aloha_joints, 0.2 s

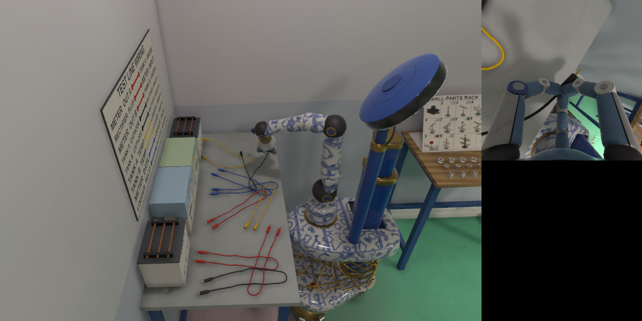R joints -1 -6 -29 119 -38 67 158, 292 -283 58, -18 -50 -85, -96 -10 26, 1, tips 0 -9 132, 6 3 129, -8 6 133. Torso joints 289. Base. Camera 423 1134 1134, 1 -78 -63, -100 1 -3
[-0.021, -0.100, -0.504, 2.070, -0.662, 1.163, 2.758, 0.01, 0.000, -0.009, 0.132, 0.006, 0.003, 0.129, -0.008, 0.006, 0.133, 0.289, 0.000, 0.000, 0.000]

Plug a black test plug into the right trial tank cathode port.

[-0.076, -0.185, -0.402, 2.048, -0.706, 1.311, 2.786, 0.00, 0.000, 0.000, 0.126, -0.001, -0.001, 0.124, 0.004, -0.002, 0.123, 0.289, 0.000, 0.000, 0.000]
